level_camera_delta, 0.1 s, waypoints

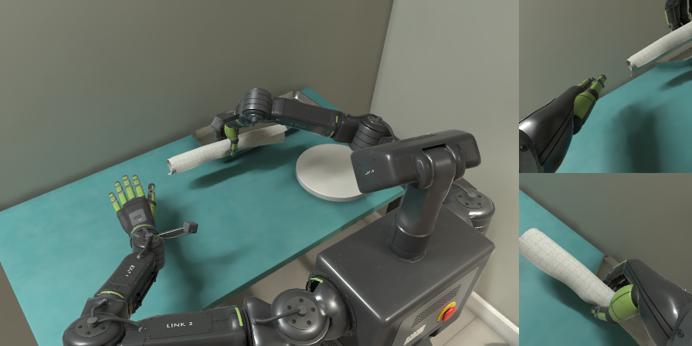R -63 874 1072, -2 100 3, -60 -4 80, 34, tips 17 17 125, 21 67 126, 3 65 125, -13 63 123, -28 61 109. L -255 939 864, -10 81 58, 42 56 -71, 29, tips 56 -104 74, 27 -144 97, 4 -153 102, -18 -145 97, -40 -123 85. Base. Camera 974, 2 67 74, 100 -3 0

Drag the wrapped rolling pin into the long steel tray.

R500500501500500500486t499520496i500489497m500496498r500496498l500500500 L501500501500500499499t501500500i501500500m500500500r500501501l500500500 B506493499
